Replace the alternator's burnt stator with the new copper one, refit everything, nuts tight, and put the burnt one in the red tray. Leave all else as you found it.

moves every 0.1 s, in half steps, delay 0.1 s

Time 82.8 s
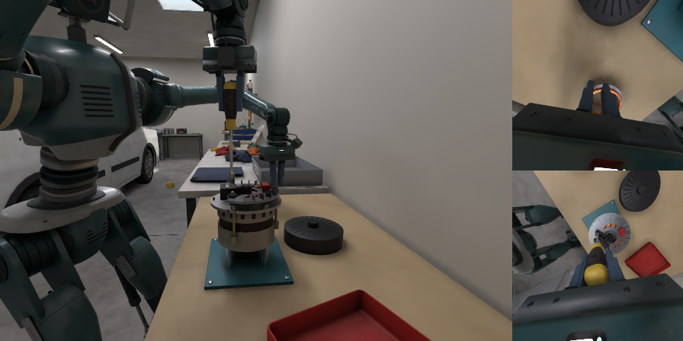C511 R490496399500600499599500516029e454445333 L522553455500600500409500458015e479474513

R503504502503386500500
R503504502503384500500
R503504502503384500500
R502504501503386500500e511526496
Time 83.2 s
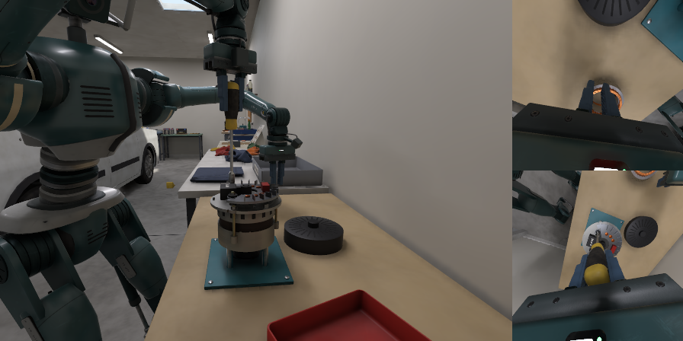C511 R490496399500600499563501578029e457450332 L522553455500600500409500458015e479474513

R502504501503392500500
R502504501503432500500
hold
R502504501503494500500
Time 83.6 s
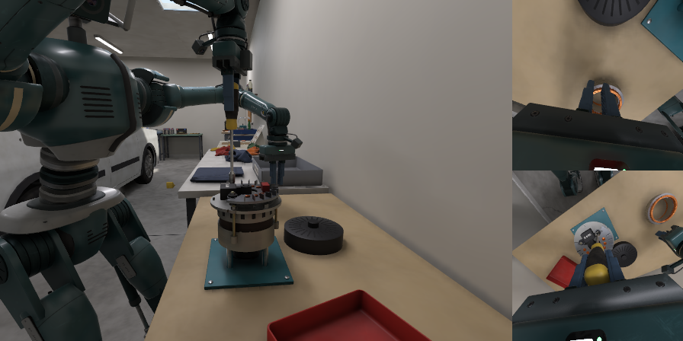C511 R490496399500600499518501598029e458453332 L522553455500600500409500458015e479475513

hold
R502502501
R502488501
R502474501503502500500
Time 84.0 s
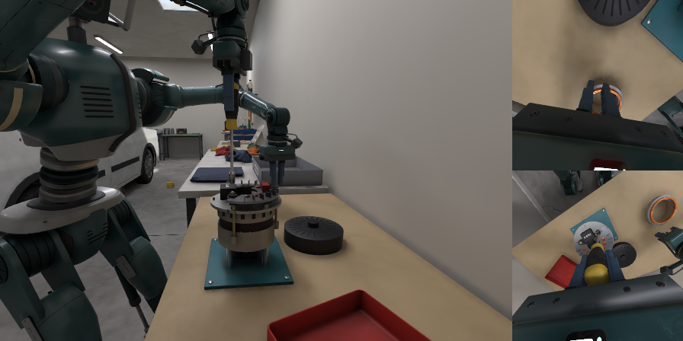C511 R490495400500600500517500599029e458453332 L522553455500600500409500458015e479475513

R500472500500522500500
R500480497500548500500
R503486492502574501500
R502488487504594501500e482474487
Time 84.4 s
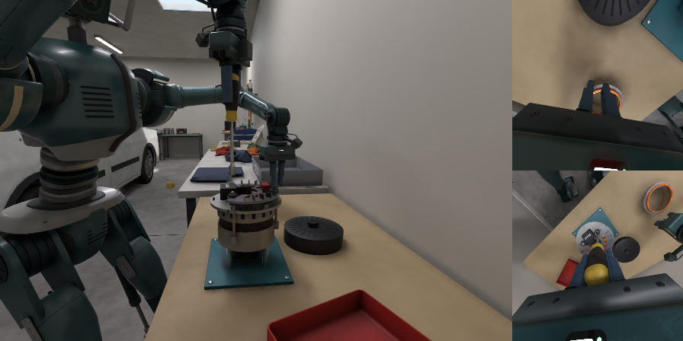C511 R491491399500600500548500588029e456450332 L522553455500600500409500458015e479475513

R502492481504602501500e479474482
R502496477503604502500e478478479
R505498474504608505500
R505500474504608505500
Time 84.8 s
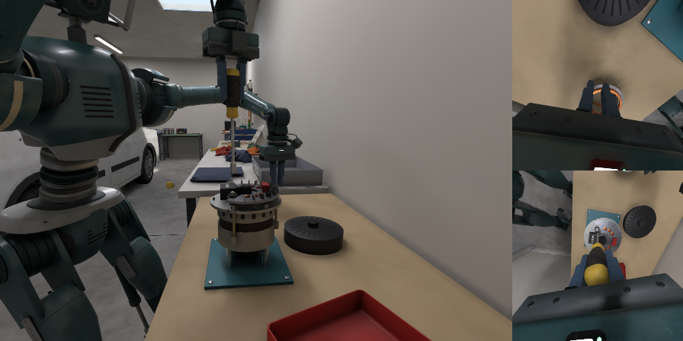C511 R492490394500600504598499519029e452445328 L522553455500600500409500458015e479474513

R504500475504606505500
R505498474504606505500
R505498474504606505500e475476484
R505500474505606506500e474474485
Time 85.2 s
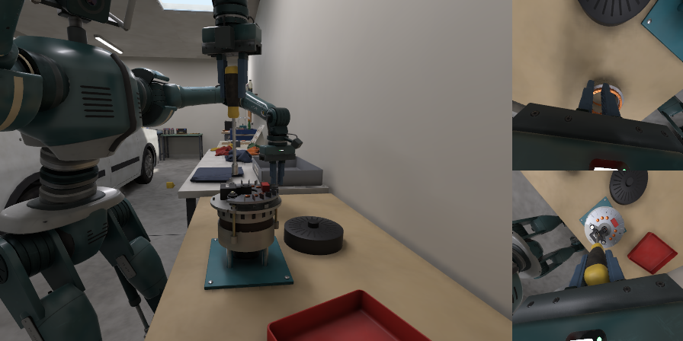C511 R492490389501600506587502451029e447441324 L522553455500600500409500458015e479474513

R502500474504606508500
R503498472504606508500
R505498474506606509500
R505498474504606511500
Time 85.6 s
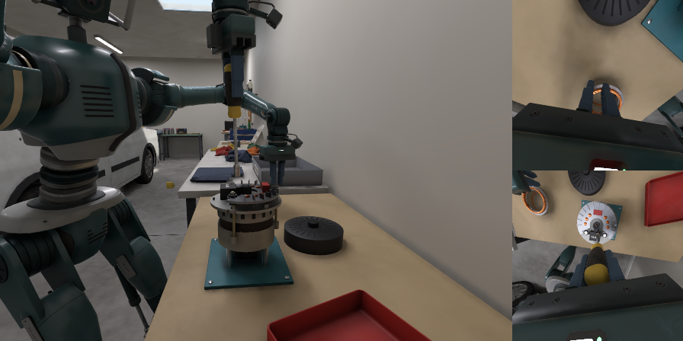C511 R493490382502600509518509402029e442437321 L522553455500600500409500458015e479474513

R504500475504606511500e474476498
R504500475504608511500e473474499
R504500475506606512500e476478499
R504502478505606514500e479480502
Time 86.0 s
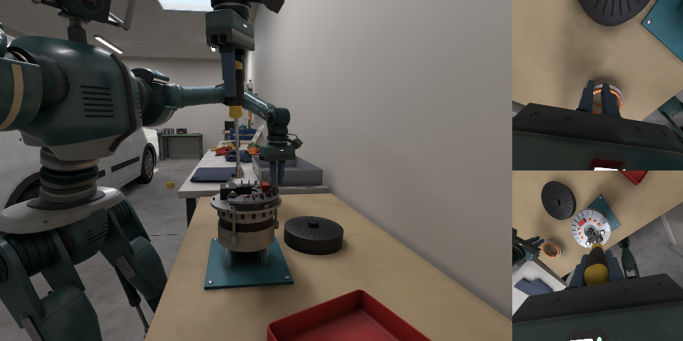C511 R494490377502599512441511420029e437432320 L522553455500600500409500458015e479474513

R504506481505604514500e481480506
R504510485506604515500e481480508
R503514490506600515500
R500516493505594514500e491490506
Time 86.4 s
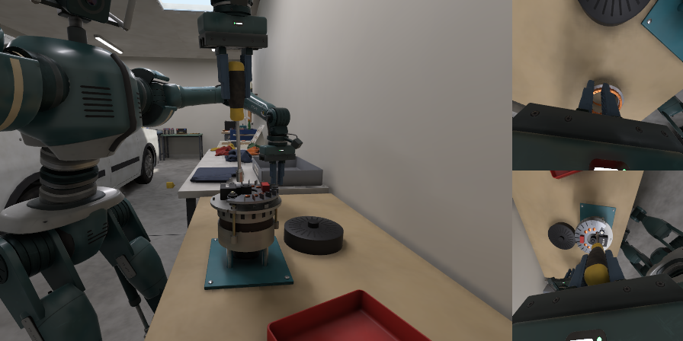C511 R495492374502599514402505483029e433428322 L522553455500600500409500458015e479475513

R500514497504574511500e498500496
R500510500504550508500e500502497
R500506500502526504500
hold
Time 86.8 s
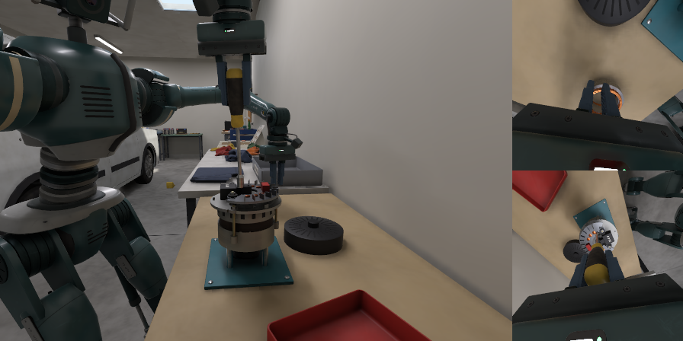C511 R495495373503599515401501514029e432428321 L522553455500600500409500458015e479475513

hold
R500498500500500500500
R497500500
R483506502
R470510503502500501500
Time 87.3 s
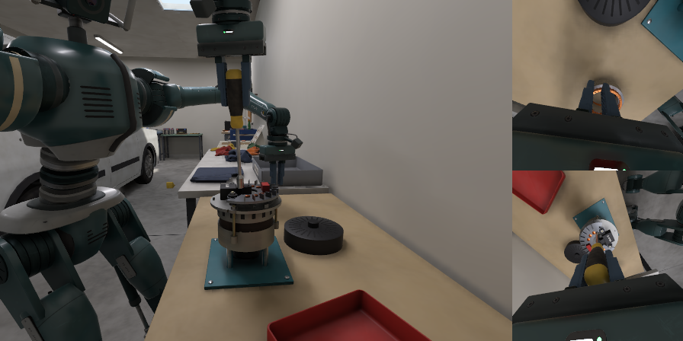C511 R493495374503599515401501515029e432427321 L522553455500600500409500458015e479475513

R477510500
R490512500
R500510500
R501506498
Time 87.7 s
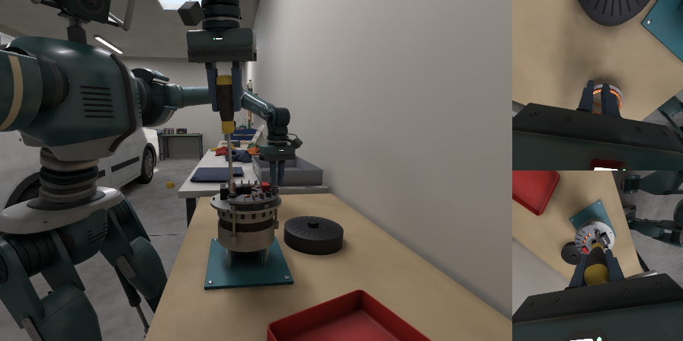C511 R491498374502599516401500515029e430427320 L522553455500600500409500458015e479475513

R500502497
R498502496
hold
R500502497500500500500
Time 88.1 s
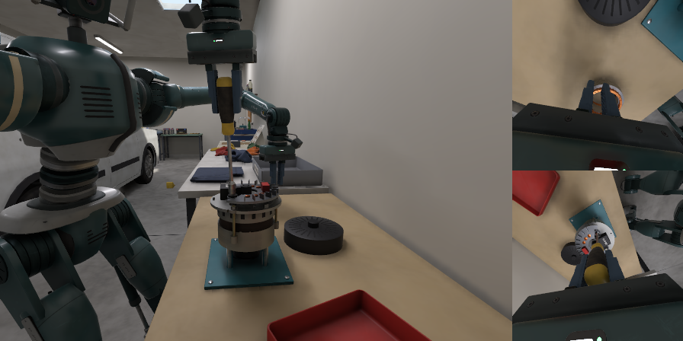C511 R490498373503599516401500515029e430428319 L522553455500600500409500458015e479475513

hold
R500502500
hold
hold
R501502506498494499500
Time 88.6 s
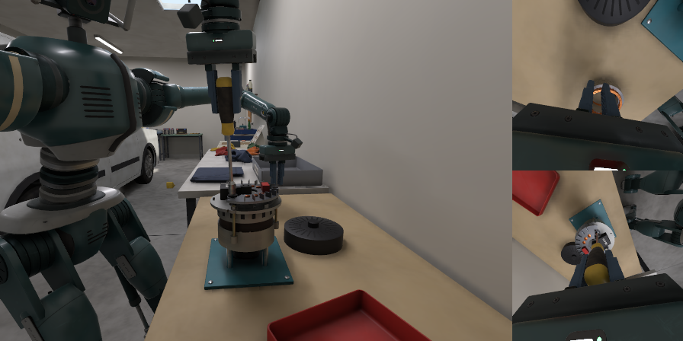C511 R490498373503599516401500515029e430428319 L522553455500600500409500458015e479475513

R502502511498490499500
R503500520493492500500
R504498525487490500500
R504496525486466499500
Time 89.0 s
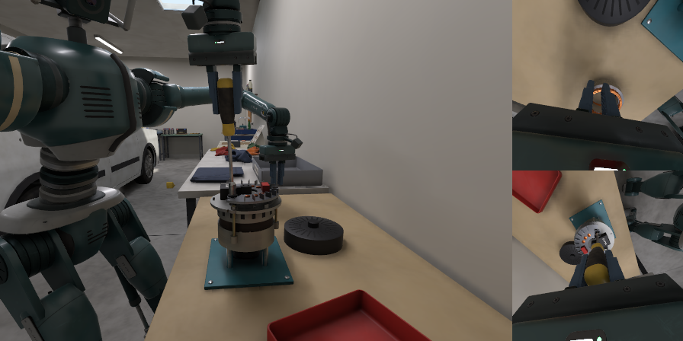C511 R491498377502599510400501508029e433426324 L522553455500600500409500458015e479475513

R503498520490438497500
R502500511496422495500
R499500504501418496500
R499502502502420497500
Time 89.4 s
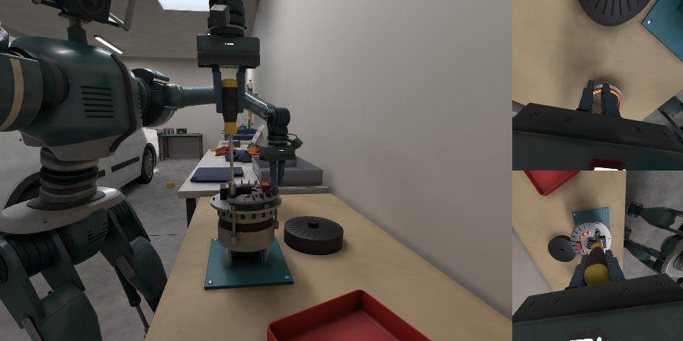C511 R491498379501600504407502464029e437430325 L522553455500600500409500458015e479475513

R500502503502420497500
R501502506500418497500e516520492
R501502508496424499500
R500502507497454500500
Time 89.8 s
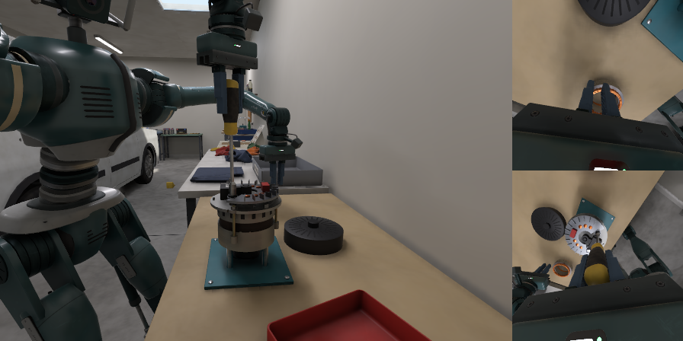C511 R492498380500600502449502414029e441434323 L522553455500600500409500458015e479475513

R499502502500482500500
hold
R500500500502500501500
hold
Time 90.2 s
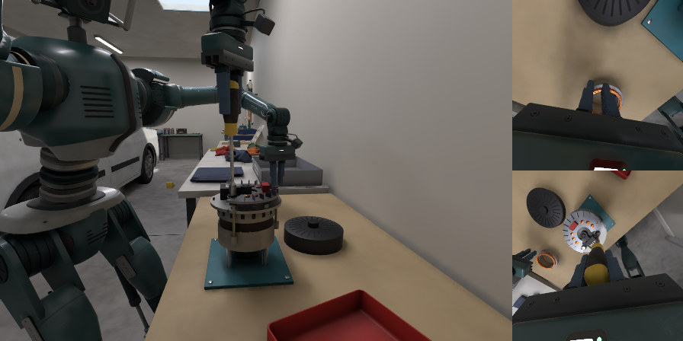C511 R492498380500600501456502410029e441434323 L522553455500600500409500458015e479475513

hold
R500500503500454500500
R500502503498406499500
R500502503498388499500e520528490
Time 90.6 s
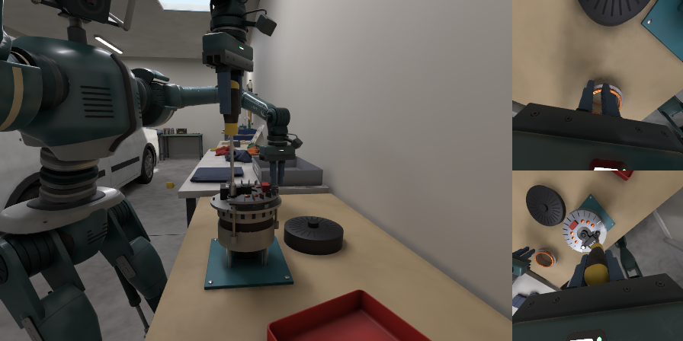C511 R492498380500600500477500403029e443437322 L522553455500600500409500458015e479475513

R500502500500388500500
R500500500500386500500
R500500500502388501500e513526490
R500500500500386500500
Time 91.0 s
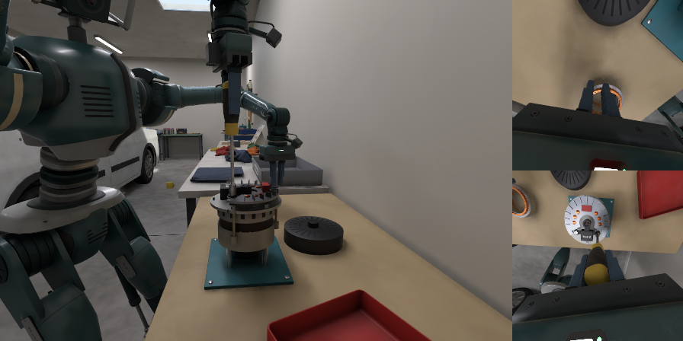C511 R492498381500600499558500418029e447443320 L522553455500600500409500458015e479474513

R499500502500386500500
R500500500500386500500
R498500499502386501500e509522494
R498500499500388500500
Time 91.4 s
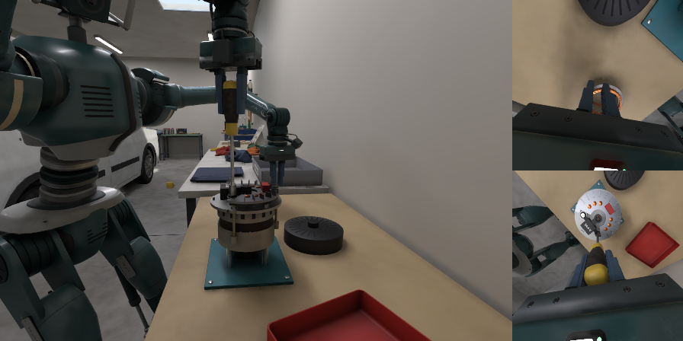C511 R492498381500600499600500499029e449448319 L522553455500600500409500458015e479474513

R499500502500386500500
R500500500500388500500
R500500500500386500500e510520497
R500500500500386500500
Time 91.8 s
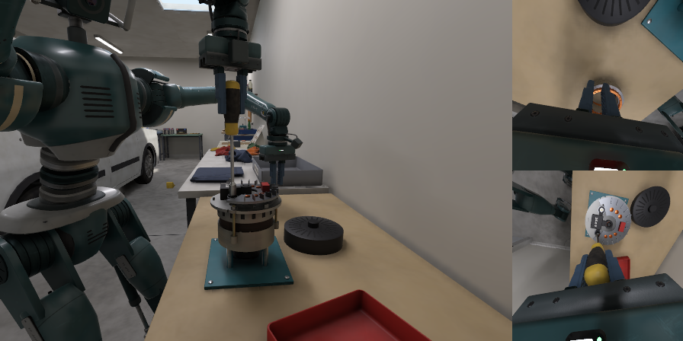C511 R492498381501600499575500567029e451453318 L522553455500600500409500458015e479474513

R500500500500388500500
R500500500500388500500e507518498
R500500500500386500500
R500500500500386500500
